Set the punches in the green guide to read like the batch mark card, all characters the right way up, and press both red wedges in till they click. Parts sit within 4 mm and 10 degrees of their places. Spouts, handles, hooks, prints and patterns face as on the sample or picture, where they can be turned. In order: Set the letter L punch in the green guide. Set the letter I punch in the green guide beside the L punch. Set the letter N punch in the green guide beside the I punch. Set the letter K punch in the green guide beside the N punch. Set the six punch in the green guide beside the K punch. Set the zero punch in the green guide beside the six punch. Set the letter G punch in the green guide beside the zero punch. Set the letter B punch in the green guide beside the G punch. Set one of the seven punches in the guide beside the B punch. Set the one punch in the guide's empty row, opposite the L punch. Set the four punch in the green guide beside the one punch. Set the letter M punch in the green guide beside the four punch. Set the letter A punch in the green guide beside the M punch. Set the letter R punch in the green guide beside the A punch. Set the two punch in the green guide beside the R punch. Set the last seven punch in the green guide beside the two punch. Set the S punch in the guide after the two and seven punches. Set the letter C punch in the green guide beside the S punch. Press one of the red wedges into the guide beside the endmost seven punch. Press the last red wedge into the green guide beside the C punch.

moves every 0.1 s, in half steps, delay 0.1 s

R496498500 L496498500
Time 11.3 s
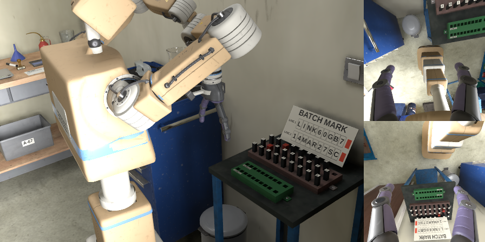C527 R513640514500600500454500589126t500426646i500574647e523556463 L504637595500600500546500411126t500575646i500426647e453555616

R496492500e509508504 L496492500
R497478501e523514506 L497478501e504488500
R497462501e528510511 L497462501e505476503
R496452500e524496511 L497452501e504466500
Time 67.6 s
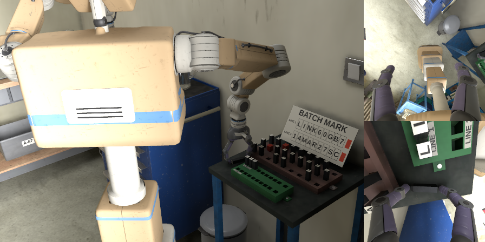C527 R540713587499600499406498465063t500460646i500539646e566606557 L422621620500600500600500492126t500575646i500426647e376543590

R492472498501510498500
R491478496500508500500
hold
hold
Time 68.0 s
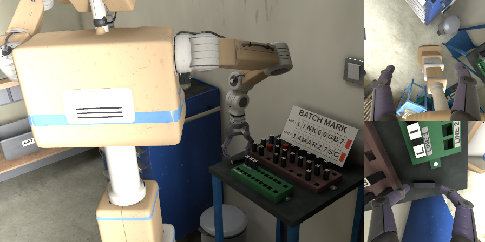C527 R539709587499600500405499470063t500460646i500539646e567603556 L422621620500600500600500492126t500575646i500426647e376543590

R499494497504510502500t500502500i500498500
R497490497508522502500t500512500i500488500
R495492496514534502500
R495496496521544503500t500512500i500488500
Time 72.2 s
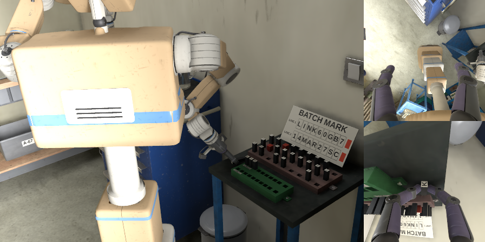C527 R535714586556580520466500594010t500486646i500512646e526618580 L422621620500600500600500492126t500575646i500426647e376543590

R513486500493492519500
R515482500487488527500t500507498i500490496e604452475
R516482503486486531500t500508497i500488495e619456452
R518480504486486531500t500509496i500486494e615460437
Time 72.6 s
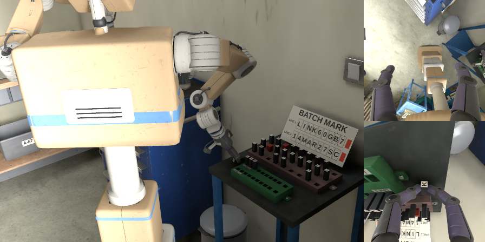C527 R537712587542589518459501591010t500486646i500512646e541611578 L422621620500600500600500492126t500575646i500426647e376543590

R520480505485486533500t500510495i500485493e597462433
R519480507485486533500t500511495i500483492
R516482508484486530500t500512495i500482492
R516484508484486530500
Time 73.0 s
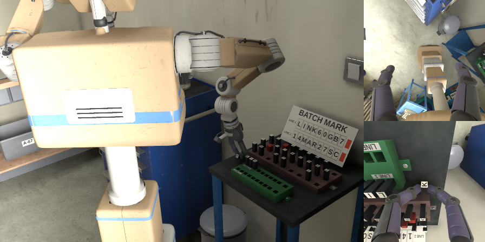C527 R541709588518598510450501587009t500487646i500512646e561602564 L422621620500600500600500492126t500575646i500426647e376543590

R514488504486488526500
R510490502489490519500
R504492500493494510500
hold
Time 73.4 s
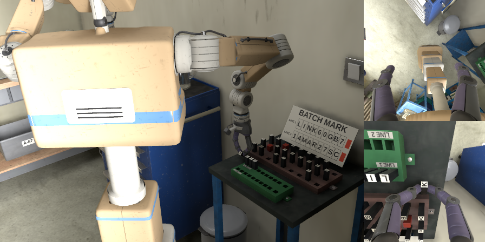C527 R544708589501600501443500582009t500487646i500512646e567598559 L422621620500600500600500492126t500575646i500426647e376543590

hold
R499496497500500500500
hold
hold
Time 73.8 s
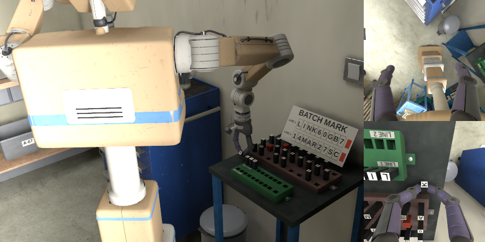C527 R544707589500600500442500582009t500487646i500512646e567597559 L422621620500600500600500492126t500575646i500426647e376543590

R502490501
R508486506
R512484508
R515484509
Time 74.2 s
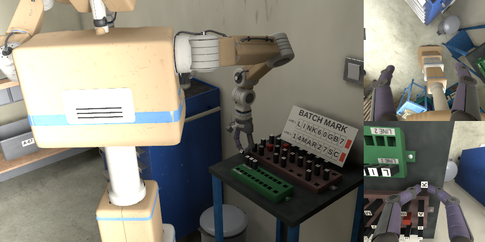C527 R546706590500600500442500582009t500487646i500512646e568597558 L422621620500600500600500492126t500575646i500426647e376543590

R520488514
R520490514
R516494512
R512496508
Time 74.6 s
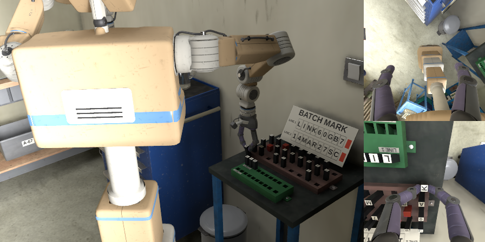C527 R550704593500600500442500582009t500487646i500512646e568595558 L422621620500600500600500492126t500575646i500426647e376543590

R506498505
R500496500
hold
hold
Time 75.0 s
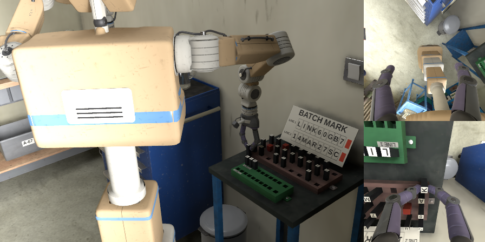C527 R551704594500600500442500582009t500487646i500512646e568595558 L422621620500600500600500492126t500575646i500426647e376543590

R497480497t500513495i500479490
R494458495t500515494i500477489
R495434491500496500500t500515493i500477488
R498420486500490500500i500477488
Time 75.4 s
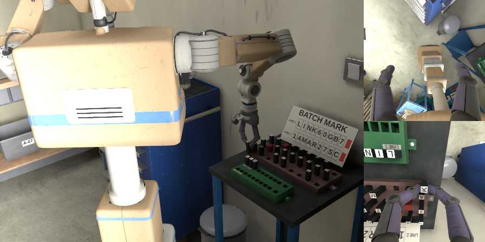C527 R551699594500600500442500582008t500487646i500512646e569593557 L422621620500600500600500492126t500575646i500426647e376543590

R500432471500472500500
R501454459498452499500e517470473
R504478449498436499500
R503492442500428500500
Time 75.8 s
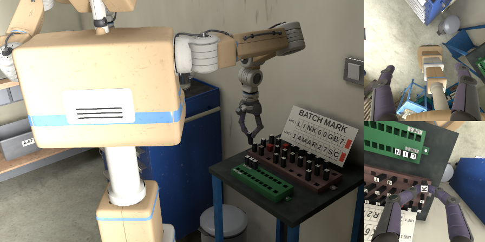C527 R552687587500600500423500563008t500487646i500512646e574586550 L422621620500600500600500492126t500575646i500426647e376543590

R502498439500426500500
R504498438498426499500
R505496441498426499500
R504496440500424500500
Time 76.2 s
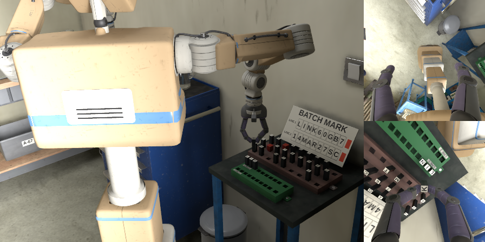C527 R553687574500600500401500512008t500487646i500512646e578586539 L422621620500600500600500492126t500575646i500426647e376543590

R503496442500426500500
R503496446500426500500
R501498459498438499500
R501504470498452499500
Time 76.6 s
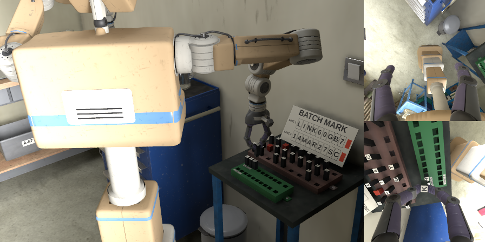C527 R554686562500600500409500458008t500487646i500512646e581587527 L422621620500600500600500492126t500575646i500426647e376543590

R499524484500472500500
R499540493500490500500
R499536497500498500500
R499524497
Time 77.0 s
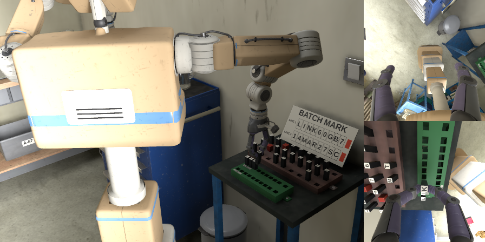C527 R554693559500600499418499443008t500487646i500512646e581588527 L422621620500600500600500492126t500575646i500426647e376543590

R497510497
R497500497
hold
hold
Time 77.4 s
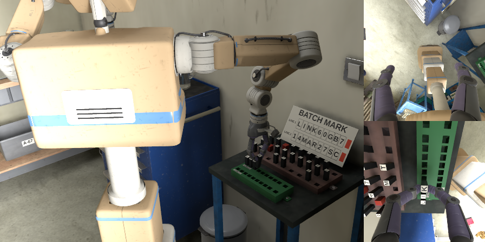C527 R554696559500600500418500443008t500487646i500512646e580589528 L422621620500600500600500492126t500575646i500426647e376543590

hold
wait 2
R496496500
hold
hold
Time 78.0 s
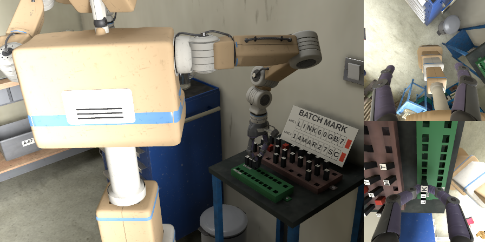C527 R554696560500600500418500443008t500487646i500512646e580589529 L422621620500600500600500492126t500575646i500426647e376543590

hold
R496498500484500488500
R494500504471500478500e471516610
R495502506477500483500
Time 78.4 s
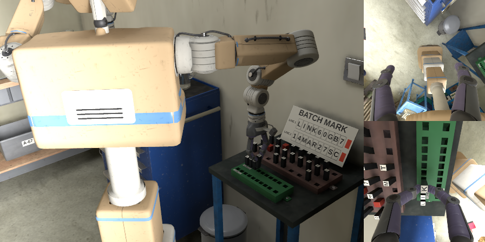C527 R554696560505600492418500443008t500487646i500512646e579589534 L422621620500600500600500492126t500575646i500426647e376543590

R497508501
R500518496
R498526495
R497526497
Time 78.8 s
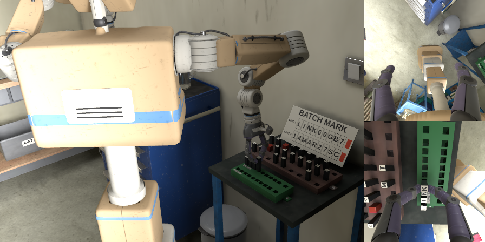C527 R554700560510598485418500443008t500487646i500512646e576593545 L422621620500600500600500491126t500575646i500426647e376543590

R498520499
R497510501
hold
hold
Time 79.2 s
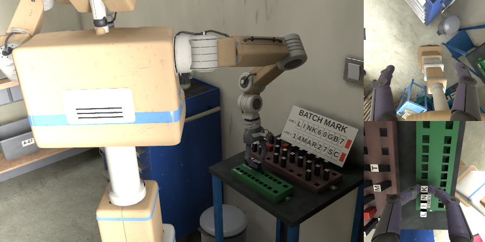C527 R554704560510598485418500443008t500487646i500512646e574595547 L422621620500600500600500492126t500575646i500426647e376543590

hold
R496498498t500508497i500487495
R496500498t500499500i500499500
R498496499t500498500i500502500
